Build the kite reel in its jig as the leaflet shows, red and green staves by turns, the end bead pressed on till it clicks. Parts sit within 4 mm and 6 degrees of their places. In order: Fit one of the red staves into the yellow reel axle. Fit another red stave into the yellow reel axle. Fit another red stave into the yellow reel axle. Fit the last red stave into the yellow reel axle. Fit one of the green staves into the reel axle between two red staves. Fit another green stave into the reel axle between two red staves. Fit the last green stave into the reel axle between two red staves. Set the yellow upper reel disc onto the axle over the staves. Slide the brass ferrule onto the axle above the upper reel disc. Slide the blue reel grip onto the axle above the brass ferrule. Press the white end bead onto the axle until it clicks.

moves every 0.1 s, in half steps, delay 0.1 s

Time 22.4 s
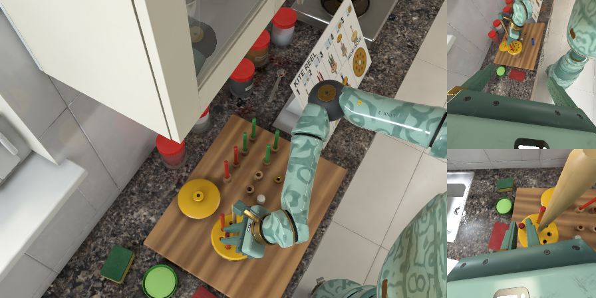C563 R494768334436575515524501597018e554707390 L511705244503566575583540461110e564699166

hold
hold
R507486499
R517476497
R530484496
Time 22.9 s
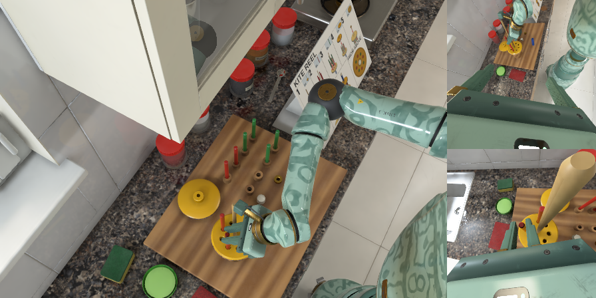C563 R494766334436575515524501597018e554706390 L511705244503566575583540461110e564699166

R541502496501498499500
R548518508500496497500
R551526525500496497518
R544530552e535506549
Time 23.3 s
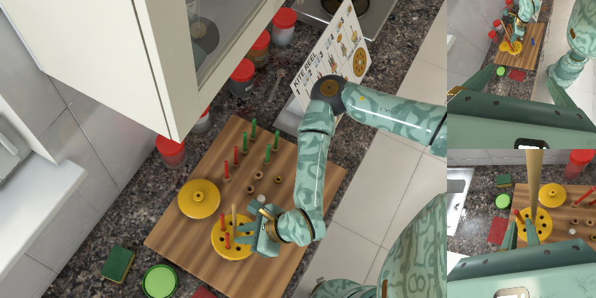C563 R503767335436576514522501597018e556706393 L511705244503566575583540461110e564699166

R533528575499498499500e550500564
R520526590500498497500
R509524599500498497500
R499520603500498497500
